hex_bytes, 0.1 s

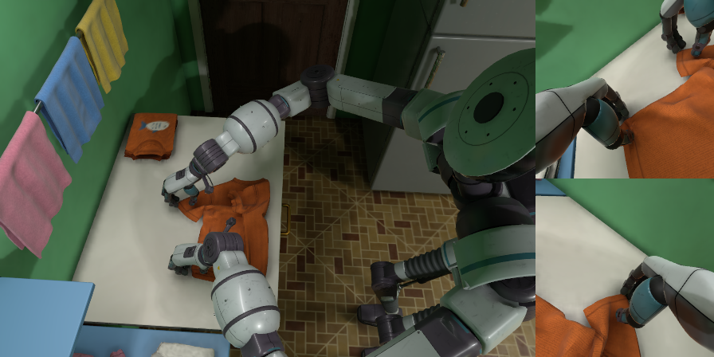R -274 1157 740, 0 100 0, -100 0 -1, 33, tips 22 32 153, 30 85 155, 6 85 154. L -212 1160 497, 1 100 0, 99 -1 -15, 32, tips 22 -31 153, 30 -84 154, 6 -84 154. Base. Camera 1963, 1 81 59, 100 -1 0

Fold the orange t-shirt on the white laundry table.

8007FF810800800800BA58008008008008008008008008007FF800810800800800BA7800800800800800800800800800800800800
